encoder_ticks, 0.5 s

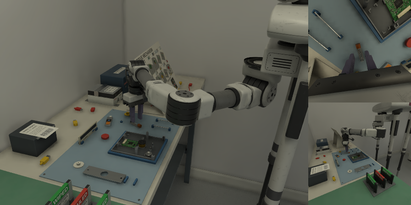R joints -66 93 87 111 87 92 -25, 699 90 40, 1 1 -100, 34 94 1, 31. Torso joints 605. Base. Camera 192 977 584, 39 -82 -42, -90 -44 3
1292,3104,3040,3309,3038,3092,1769,31,605,0,0,2048

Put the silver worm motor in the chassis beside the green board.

1290,3094,3055,3311,3053,3081,1770,16,605,0,0,2048
